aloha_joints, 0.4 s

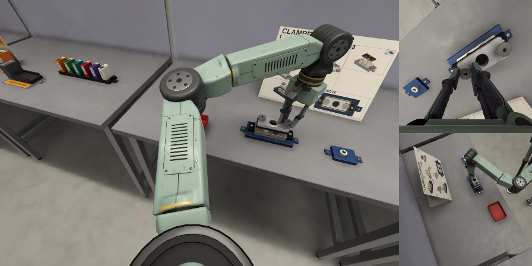R joints -4 100 78 88 80 102 152, 637 -358 93, 0 0 -100, 85 52 0, 26. Torso joints 619. Camera 235 -8 498, 68 -7 -73, -11 -99 0
[-0.072, 1.752, 1.366, 1.541, 1.389, 1.774, 2.659, 0.22, 0.619]

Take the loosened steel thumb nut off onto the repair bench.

[-0.074, 1.763, 1.377, 1.542, 1.378, 1.763, 2.457, 0.00, 0.619]
